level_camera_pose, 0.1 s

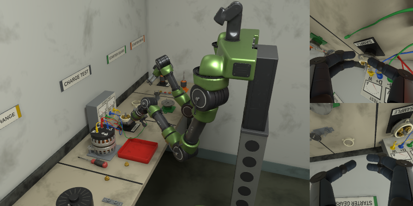R -40 707 1749, -51 82 25, -44 -1 -90, 21, tips 0 -19 129, 12 19 131, -12 18 130. L -129 865 1486, -11 74 66, -86 26 -43, 25, tips 0 22 129, 12 -21 130, -12 -21 130. Base. Camera 964, -1 44 90, 100 2 0
R490677687449582525456499410021t500500500i500500500m500500500 L468716621489574566414526457025t500500500i500500500m500500500 B500500500

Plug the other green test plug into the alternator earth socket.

Ri500501500 L472719630500586551402511483025
